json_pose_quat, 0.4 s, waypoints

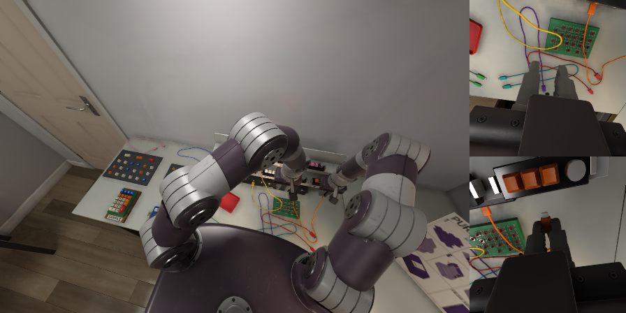R 447 -323 126, 7 0 -100, -1 -100 0, 11. L 379 -110 230, 8 -1 -100, 0 -100 1, 23. Base. Camera 15 13 905, 57 13 -81, 22 -98 0
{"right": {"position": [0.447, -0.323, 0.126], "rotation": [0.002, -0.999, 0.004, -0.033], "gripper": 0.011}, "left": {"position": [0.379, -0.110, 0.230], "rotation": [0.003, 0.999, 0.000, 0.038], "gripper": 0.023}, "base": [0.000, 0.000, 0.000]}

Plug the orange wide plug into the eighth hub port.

{"right": {"position": [0.453, -0.323, 0.120], "rotation": [0.001, -0.999, 0.004, -0.036], "gripper": 0.000}, "left": {"rotation": [0.001, 0.999, -0.001, 0.038]}}
